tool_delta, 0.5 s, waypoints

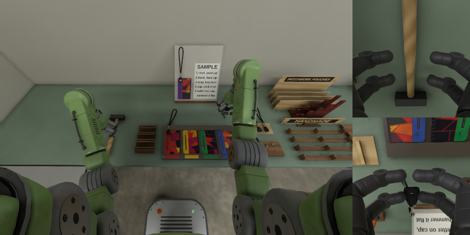R 265 577 445, 1 100 0, -100 1 0, 7, tips 18 -13 128, 18 10 127, -18 17 131, -18 -16 131. L -361 639 353, -1 100 -1, -100 -1 4, 45, tips 18 31 131, 18 -31 131, -18 -30 130, -18 31 130. Base. Head 0 54. Camera 1531, 0 81 58, 100 0 0

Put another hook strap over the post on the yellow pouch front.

R475685495499500500501t500500500i500500500m500491495r500510495 L500501500500500500501t500500500i500499500m500499500r500501500
